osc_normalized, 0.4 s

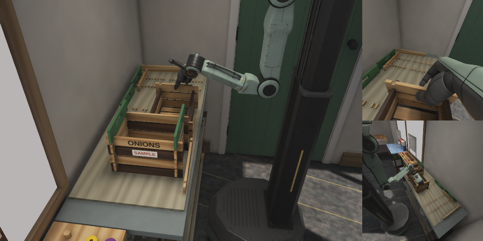R 486 -109 171, 45 -11 -89, -18 -98 3, 6, tips 19 38 149, 21 74 150, 8 51 88, -13 48 79. Base. Camera 294 1272 948, 10 -81 -58, -99 -12 -1

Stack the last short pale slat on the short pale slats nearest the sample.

[0.000, 0.000, 0.031, 0.000, 0.000, 0.000, 0.90, 0.000, 0.000, 0.000, 0.000, 0.000, 0.000, -0.006, 0.006, 0.009, 0.000, 0.000, 0.000, 0.000, 0.000, 0.000]
